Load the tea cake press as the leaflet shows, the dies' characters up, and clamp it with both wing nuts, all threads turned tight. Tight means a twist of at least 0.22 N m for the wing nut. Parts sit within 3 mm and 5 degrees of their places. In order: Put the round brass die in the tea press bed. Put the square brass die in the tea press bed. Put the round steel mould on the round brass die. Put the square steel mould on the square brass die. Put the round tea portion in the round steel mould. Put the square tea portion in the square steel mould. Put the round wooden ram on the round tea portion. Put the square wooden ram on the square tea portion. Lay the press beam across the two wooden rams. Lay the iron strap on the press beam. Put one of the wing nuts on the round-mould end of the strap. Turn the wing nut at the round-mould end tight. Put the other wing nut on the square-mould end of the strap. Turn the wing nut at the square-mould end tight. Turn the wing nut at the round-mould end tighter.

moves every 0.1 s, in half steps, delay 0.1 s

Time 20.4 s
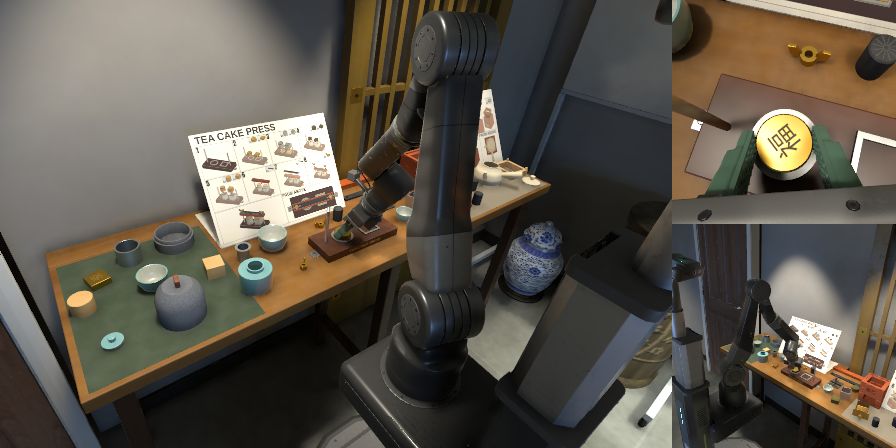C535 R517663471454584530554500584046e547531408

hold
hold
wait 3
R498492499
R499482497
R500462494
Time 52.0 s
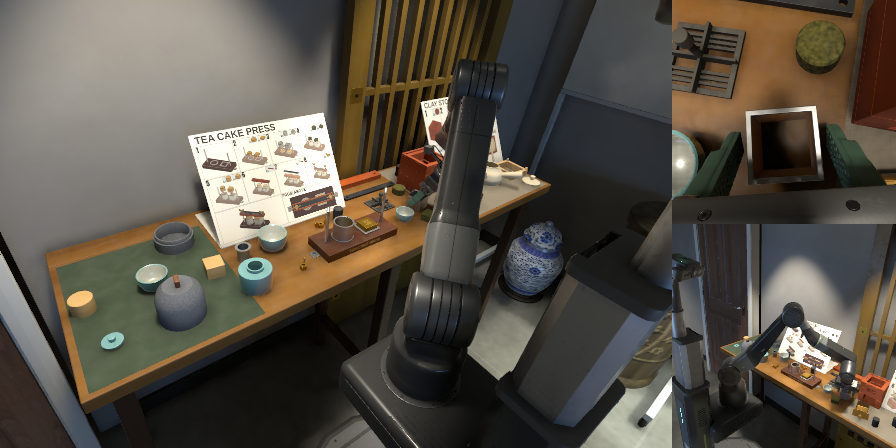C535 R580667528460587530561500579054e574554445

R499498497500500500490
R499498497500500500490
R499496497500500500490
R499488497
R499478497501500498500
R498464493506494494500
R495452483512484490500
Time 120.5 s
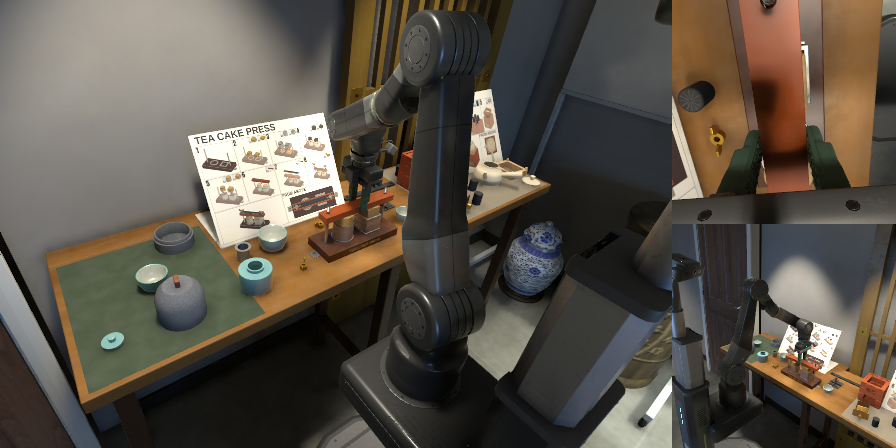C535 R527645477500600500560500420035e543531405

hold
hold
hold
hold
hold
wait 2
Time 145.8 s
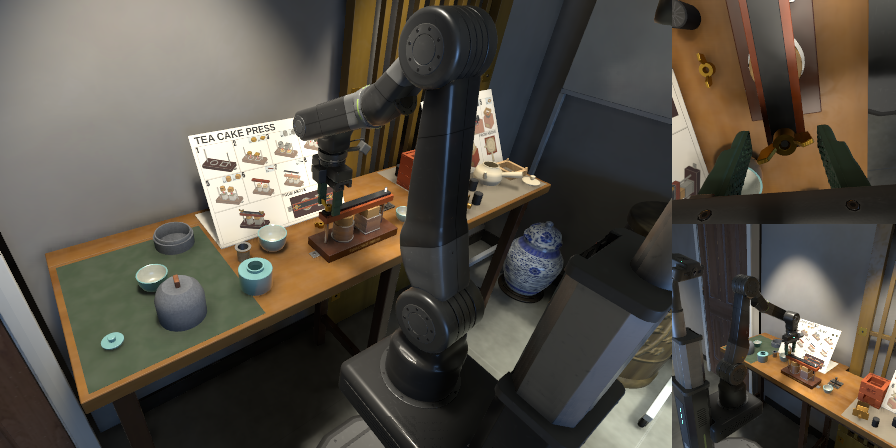C535 R507639462500600500572500431054e541528394

R501498498500378500500
R501500498500378500460
R500500500500378500460
R501500498500386500460
R501500498500428500500
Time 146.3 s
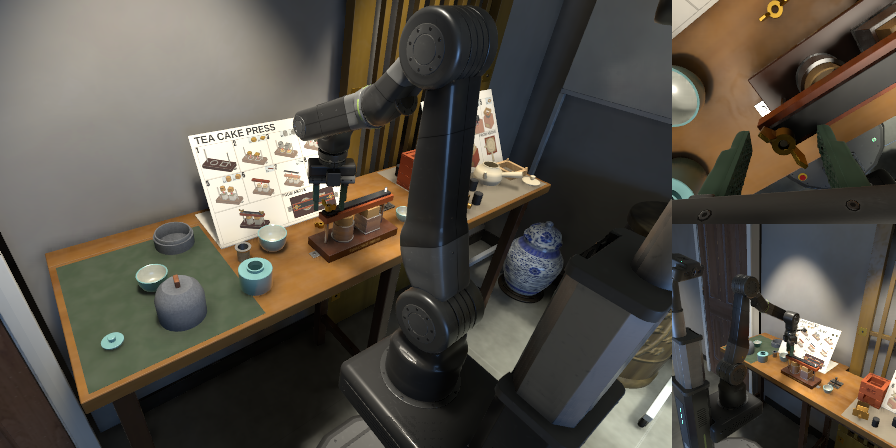C535 R507639462500600500594500533035e541528394

R501500498500472500465
hold
hold
hold
R500498500500510500500
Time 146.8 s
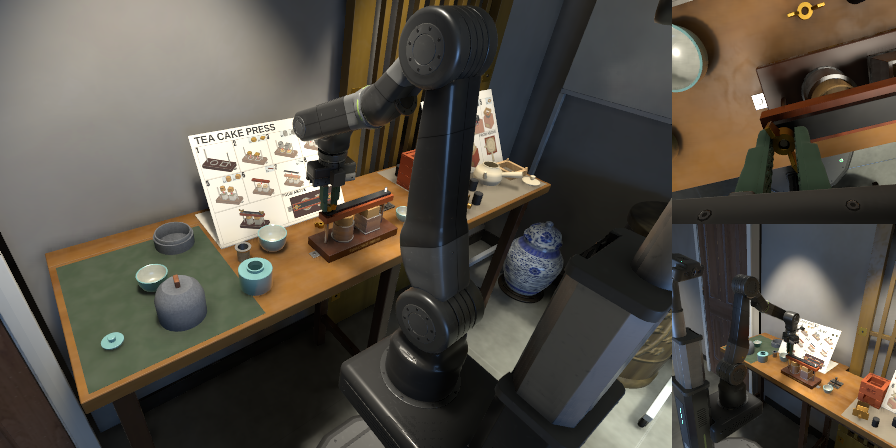C535 R507639462500600500589500545017e541528394

R500498500500550500500
R500498500502596501500
R500498500502618501500
R502498501500622500500
R502498501500622500500
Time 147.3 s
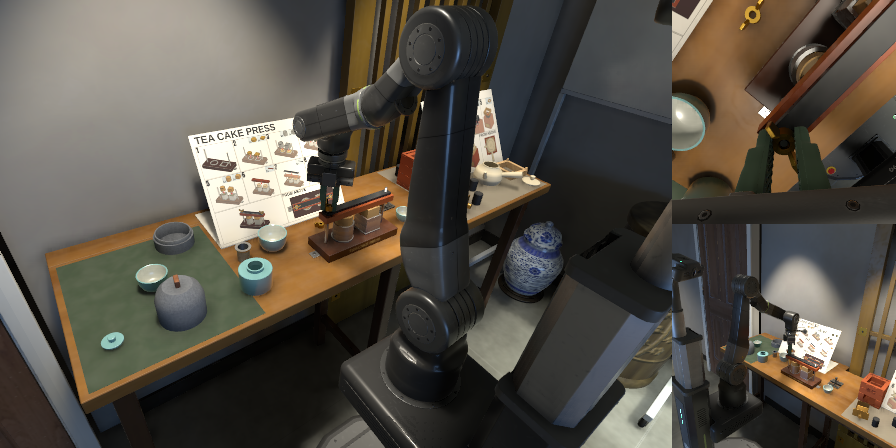C535 R507639462500600500594500467017e541528394

R502498501500622500500
R502498501500622500500
R502498501500622500500
R502498501501622498500
R502498501501622498500
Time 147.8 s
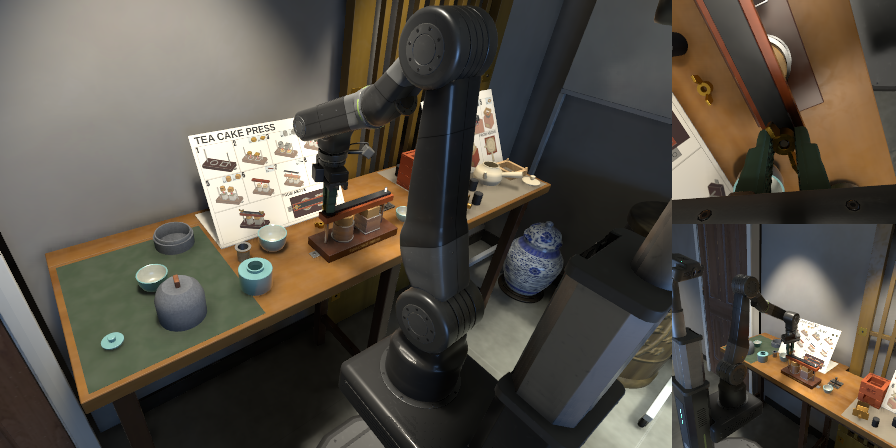C535 R507639462500600500511500401017e541528394

R503498499500622500500
R503498499500622500500
R503498499500624500500
R503498499500624500500
R503498499500622500500
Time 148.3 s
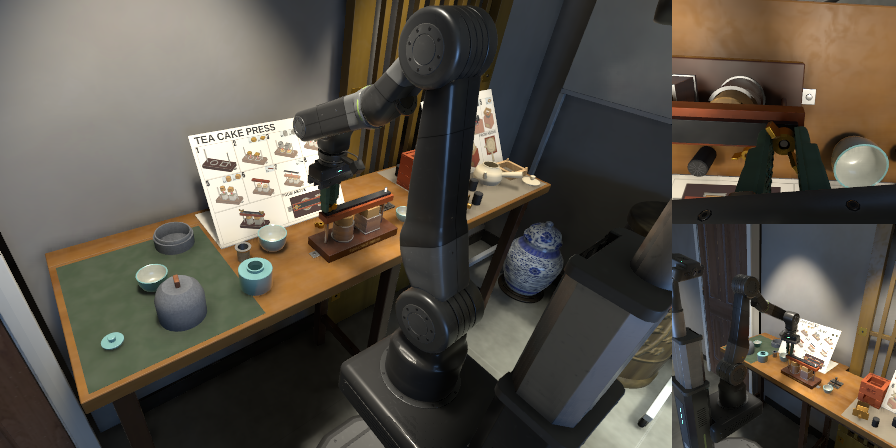C535 R507639462500600500415500448017e541528394

R503498499500622500500
R503498499500622500500
R501498498500622500500
R501498498500622500500
R501498498500622500500
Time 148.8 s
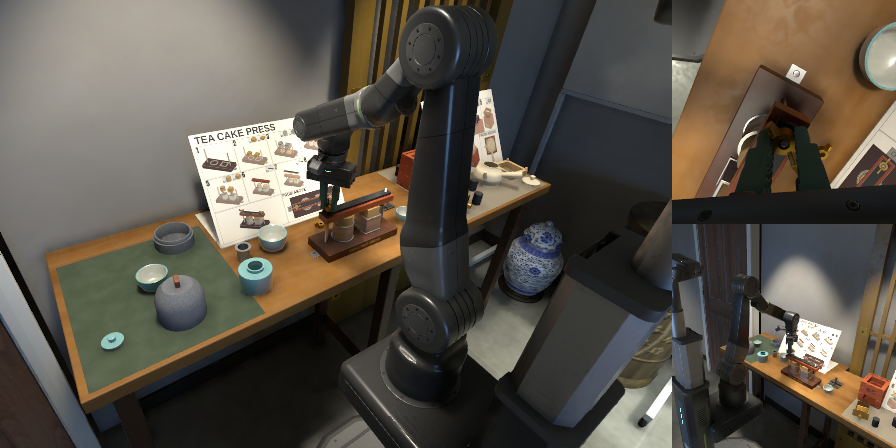C535 R507639462500600500416500554017e541528394

R501498498500622500500
R500498500500622500500
R500498500500624500500
R500498500500624500500
R500498500500622500500
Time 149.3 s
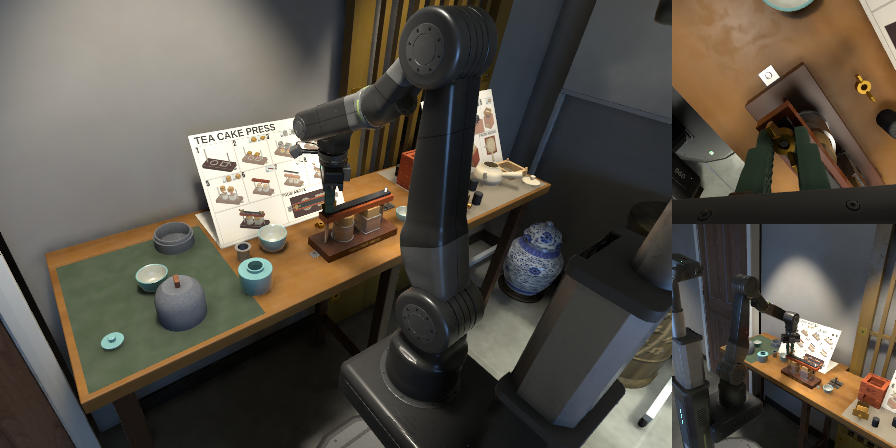C535 R507639462500600500513500599017e541528394

R500498500500614500537
R500498500500572500500
R500498500500528500500
hold
hold
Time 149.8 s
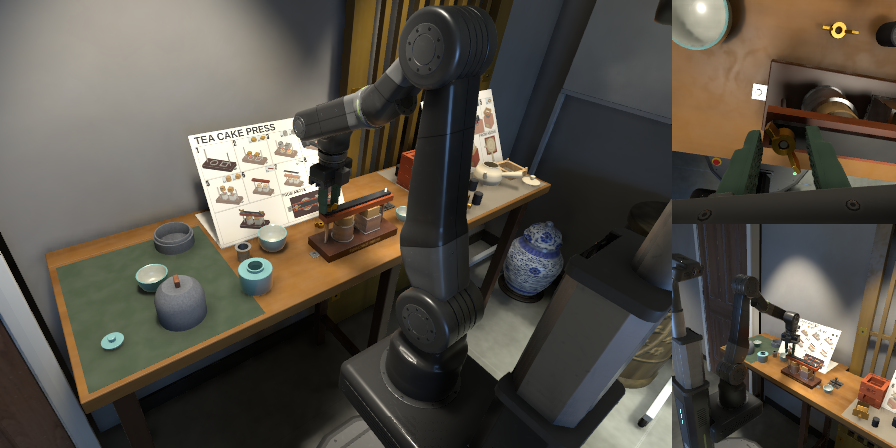C535 R507639462500600500563500578054e541528394

hold
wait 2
R503500499500450500500
R503500499500400500500
R501500498500378500500
R501498498500378500500
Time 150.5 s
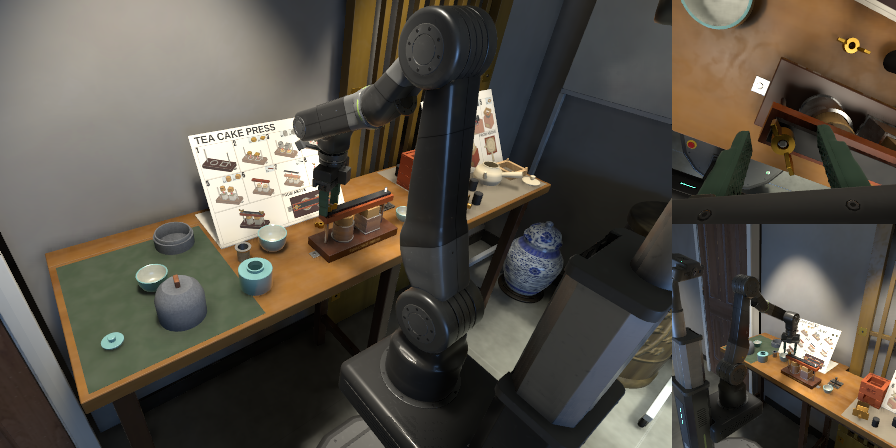C535 R507639462500600500521500598054e541528394

R501498498500378500500
R501498498500378500500
R500500500500378500500
R500500500500378500500
R501500498498378499500
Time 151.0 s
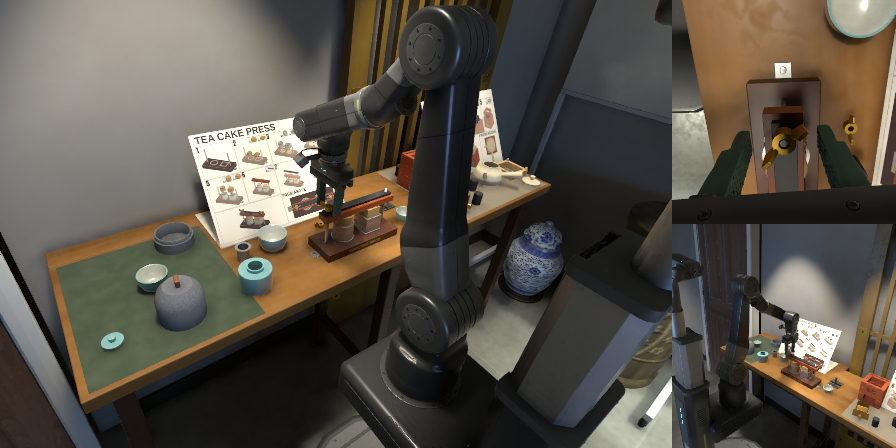C535 R507639462500600500421500561054e541528394

R501498498498378499500
R500498500500378500500
R500500500500378500500
R501500498500376500500
R501500498500376500500
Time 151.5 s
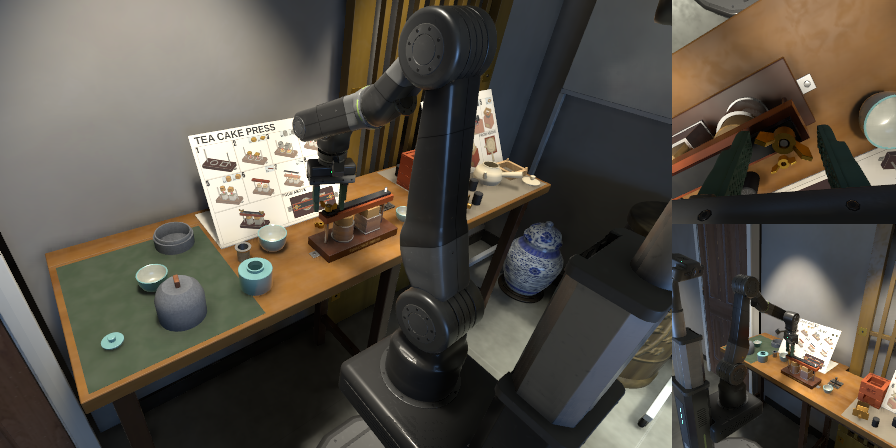C535 R507639462501600500411500455054e541528394

R503498499500378500500
R503498499500378500500
R500498500500378500500
R500500500500378500500
R501500498500378500500
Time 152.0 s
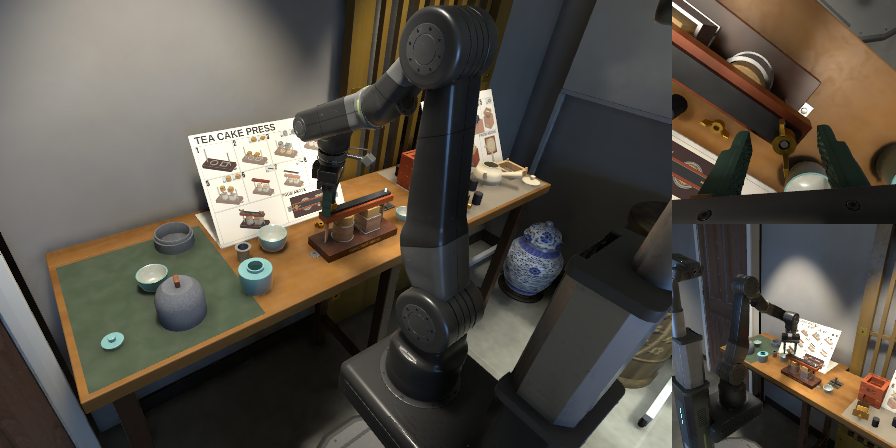C535 R507639462500600500503500400054e541528394

R501500498500378500500
R501498498500378500500
R500498500500378500500
R500498500500378500500
R501500498500378500460
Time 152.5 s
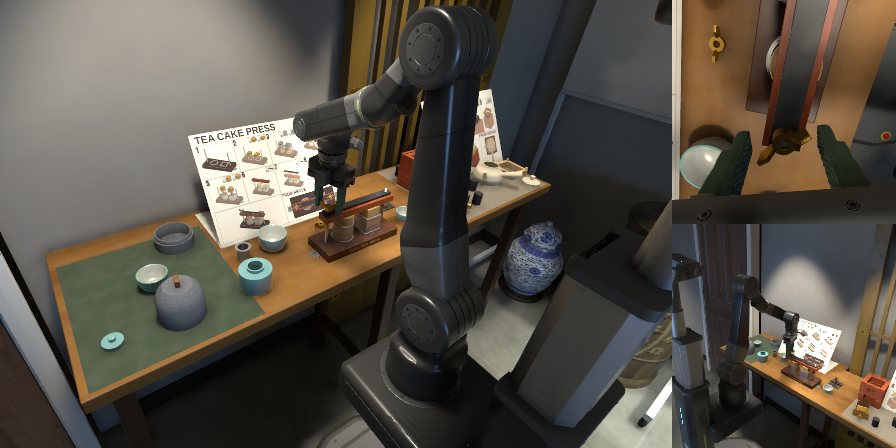C535 R507639462500600500591500459054e541528394

R501500498500378500460
R501500498500386500460
R500498500500428500460
R500498500499480502490
R500500500499546502490
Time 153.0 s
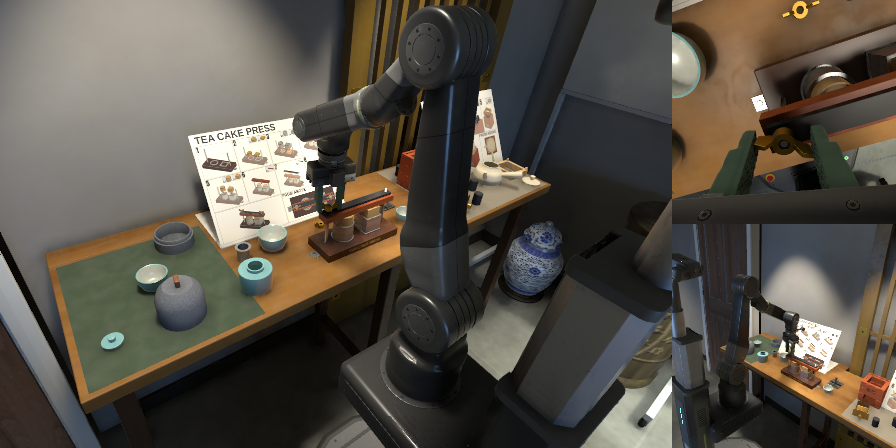C535 R507639462500600500590500544044e541528394

R500500500500596500490
R500500500500618500500
R500500500502622501500
R502500501502622501500
R502500501500622500500
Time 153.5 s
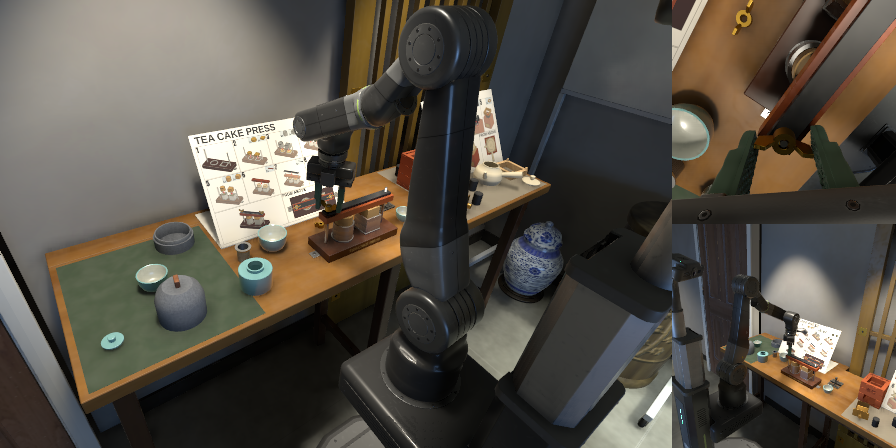C535 R507639462500600500590500456043e541528394

R500500500500622500500
R500500500500622500500
R500500500500622500500
R500500500500622500500
R502500501500622500500
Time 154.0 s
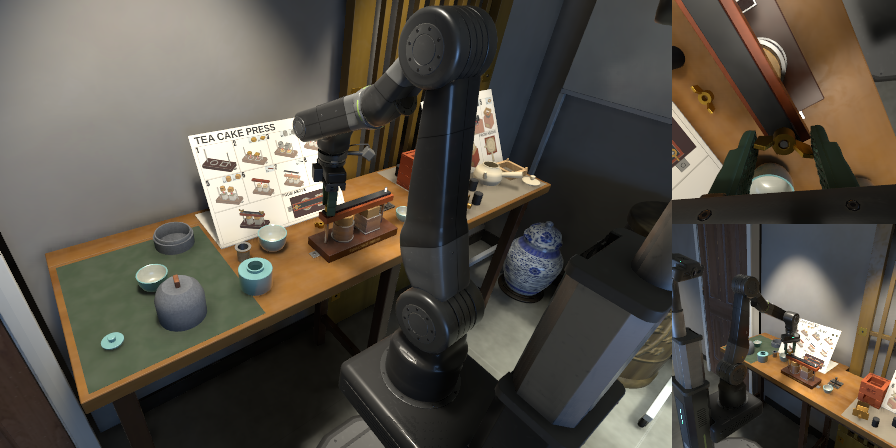C535 R507639462500600500500500400043e541528394

R502500501500622500500
R502500501500622500500
R500500500500622500500
R500500500500622500500
R500500500500622500500
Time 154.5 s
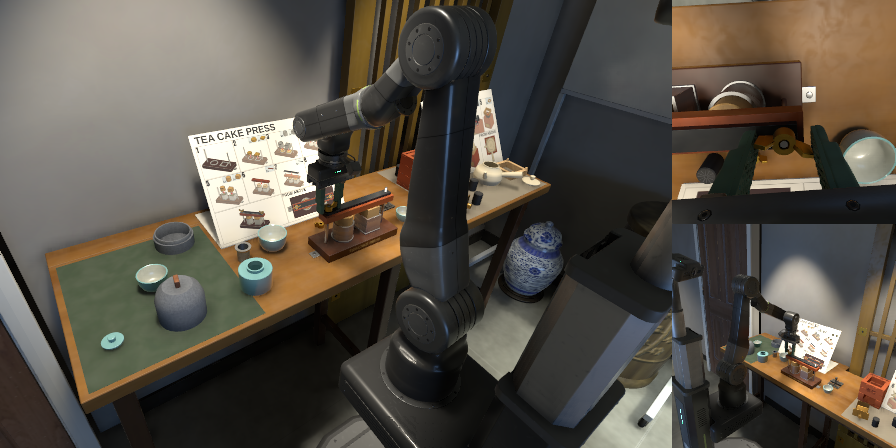C535 R507639462500600500410500456043e541528394

R502500501500624500500
R502500501500624500500
R502500501500622500500
R500500500500622500500
R500500500500622500500
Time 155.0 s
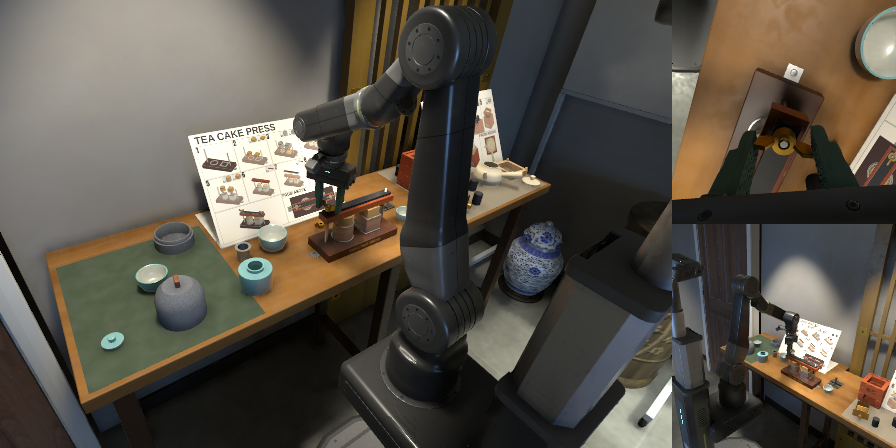C535 R507640462500600500422500563043e541528394

R500500500500622500500
R502500501500622500500
R502500501500622500500
R502500501500622500500
R500500500500614500511
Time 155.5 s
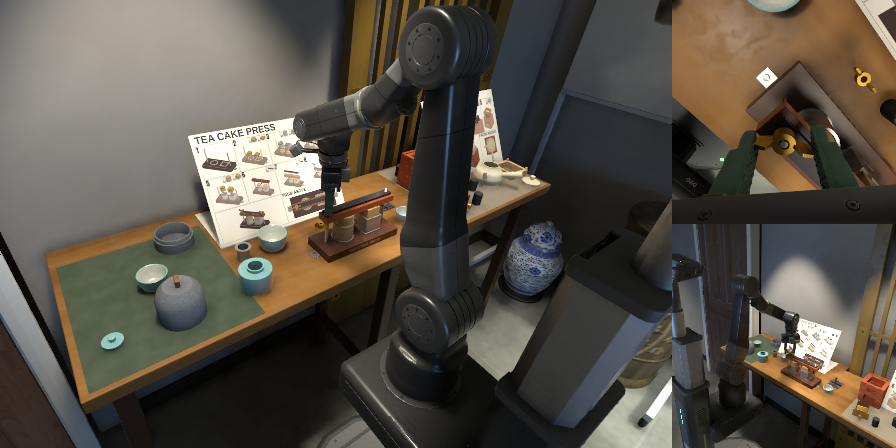C535 R507640462500600500522500597043e541528394

R501500498500572500500
R500500500500528500500
hold
hold
R503498499
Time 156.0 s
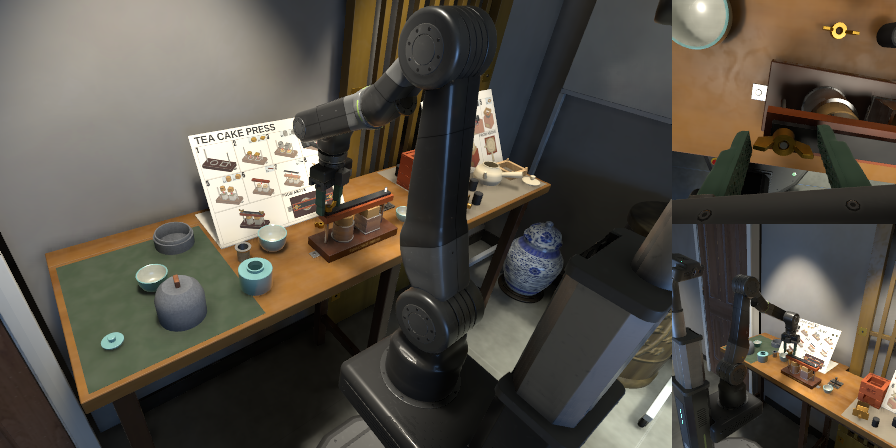C535 R507640462500600500562500579054e541528394

hold
hold
hold
R501500498500450500500
R501500498500402500500
R501500498500382500500
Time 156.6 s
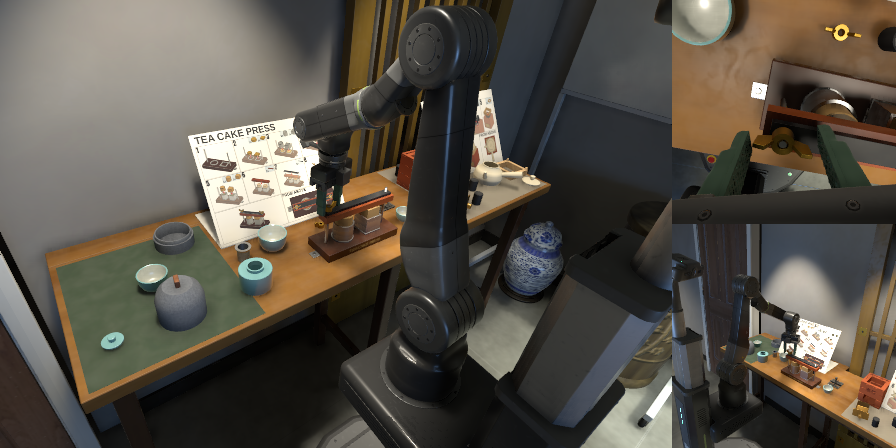C535 R507640462500600500541500591054e541528394

R501498498500380500500
R500498500500380500500
R500498500500380500500
R501500498500380500500
R501500498500380500500
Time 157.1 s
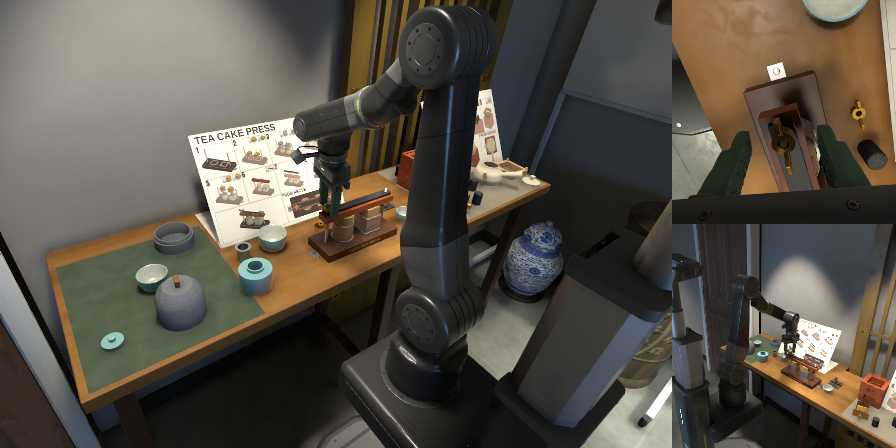C535 R507640462500600500438500578054e541528394

R501500498500378500500
R500500500500378500500
R500498500500380500500
R501498498500380500500
R501500498500380500500
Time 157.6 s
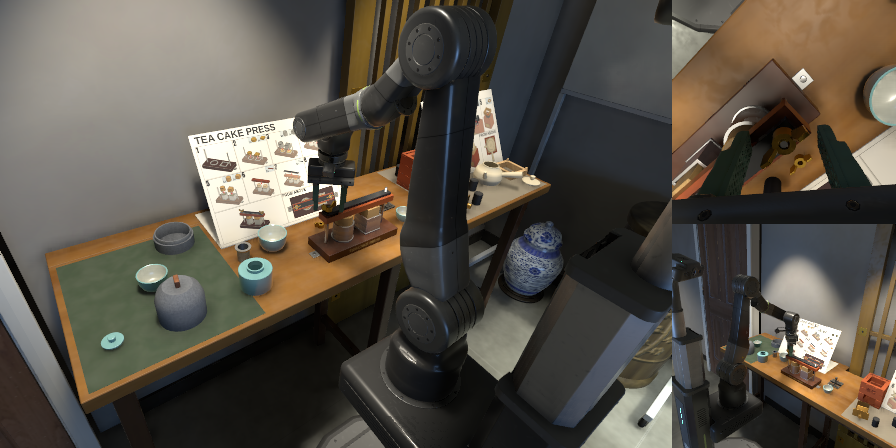C535 R507640462500600500402500479054e541528394

R501500498500380500500
R502498501500380500500
R502498501500380500500
R501500498500380500500
R501500498500380500500
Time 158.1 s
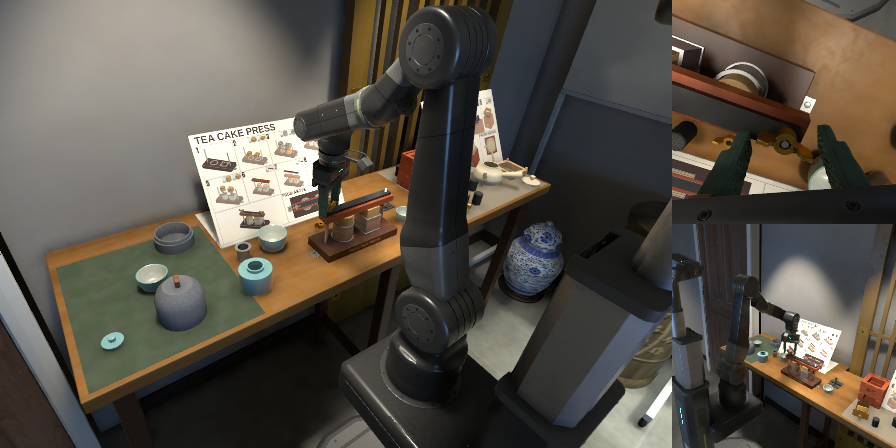C535 R507640462500600500475500403054e541528394

R501498498502380501500
R500498500502380501460
R501500498500380500460
R500500500500388500460
R500500500500428500500
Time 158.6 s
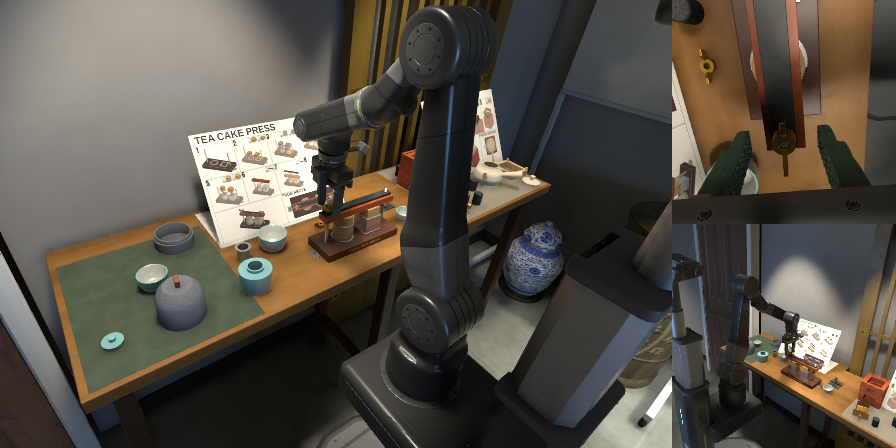C535 R507640462500600500575500434049e541528394

R501498498500472500462
hold
hold
hold
R501498498502510501500
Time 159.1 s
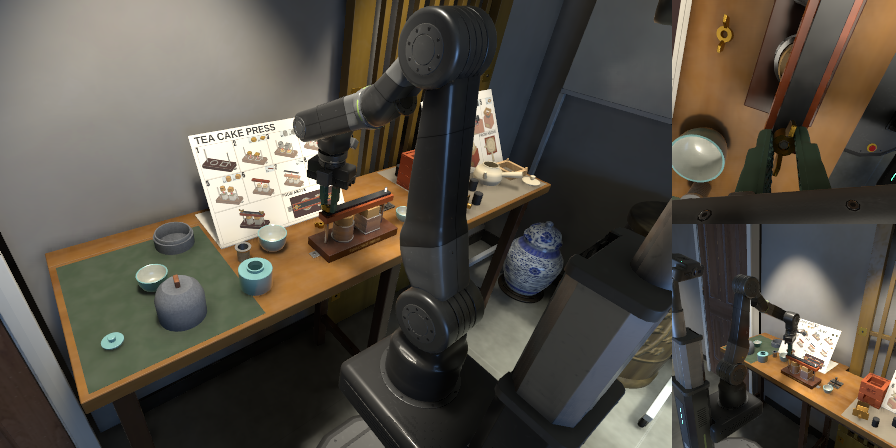C535 R507640462500600500588500452017e541528394

R501498498500550500500
R501498498500594500500
R501500498500616500500
R501500498500620500500
R500500500500620500500
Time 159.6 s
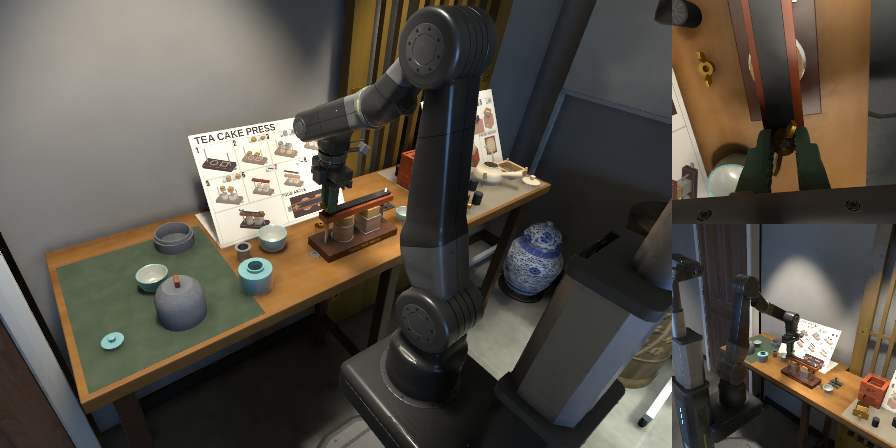C535 R507640462500600500538500407017e541528394

R500500500500620500500
R500500500500620500500
R500500500500622500500
R500500500500622500500
R500500500500620500500
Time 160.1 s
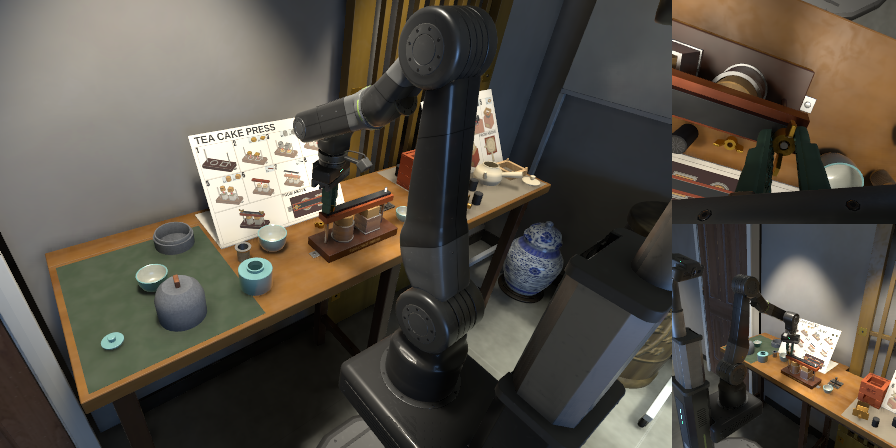C535 R507640462500600500434500425017e541528394

R500500500500620500500
R500500500500620500500
R500500500500620500500
R502500501500622500500
R502498501500622500500
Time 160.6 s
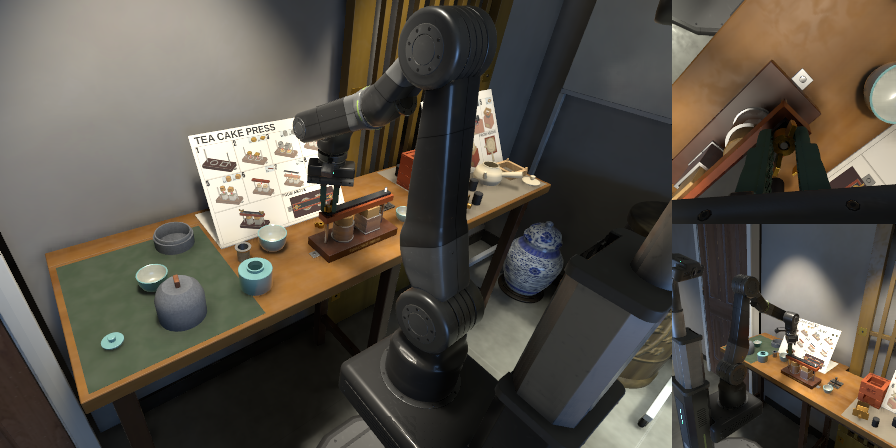C535 R507640462500600500403500525017e541528394

R502500501500620500500
R502500501500620500500
R502500501500620500500
R502500501500620500500
R502500501500622500500
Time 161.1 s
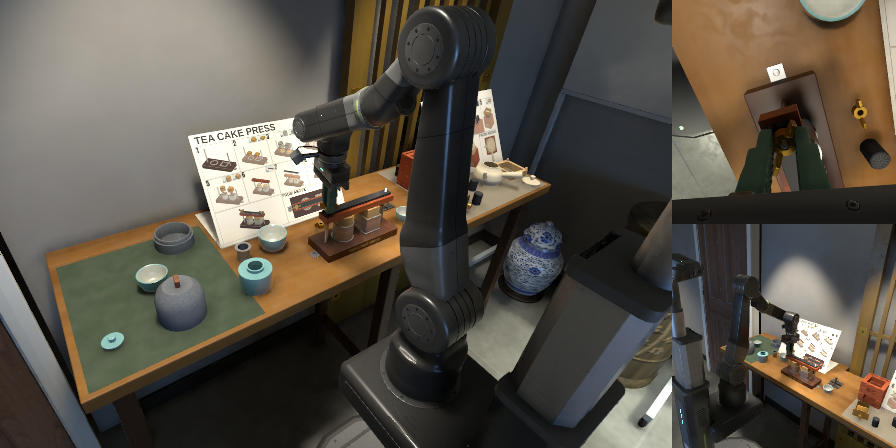C535 R506640462500600500479500598017e541528394

R503500499500622500500
R503500499500612500537
R503498499500570500500
R503498499500528500500
hold
